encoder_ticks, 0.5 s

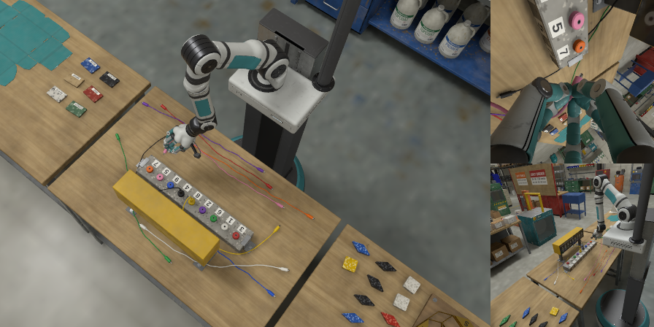R joints 20 47 141 21 -47 31, 434 -202 177, 47 -45 -76, 18 -80 58, 7, tips 0 -12 145, 9 -3 144, 6 9 144, -5 11 145, -10 -5 145. Torso joints 935. Base. Camera 1022 525 1965, -37 -22 -90, -61 79 6
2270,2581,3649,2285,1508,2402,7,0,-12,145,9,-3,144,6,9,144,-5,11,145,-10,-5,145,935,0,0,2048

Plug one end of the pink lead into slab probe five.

2318,2549,3654,2124,1514,2071,0,0,-7,143,3,-1,141,2,3,140,-2,3,140,-3,-1,141,935,0,0,2048
